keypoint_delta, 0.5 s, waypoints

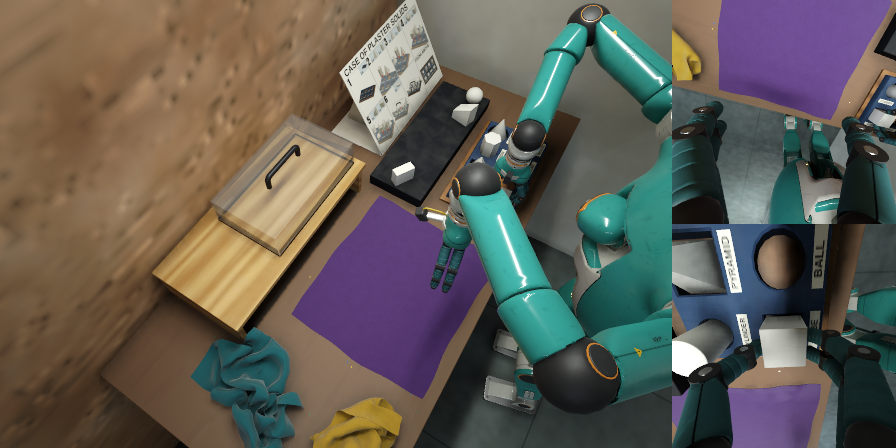R 417 1049 709, 0 100 -2, 85 -1 -53, 41, tips 0 -29 145, 12 29 146, -12 29 147. L 200 824 419, 0 100 0, 35 0 94, 126, tips 0 75 145, 12 -74 147, -12 -74 147. Base. Camera 1121, -3 86 51, 100 4 0

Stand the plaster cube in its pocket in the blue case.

R500513500513499493487500509t500515495i500488497m500487497 L500500500 B500500500
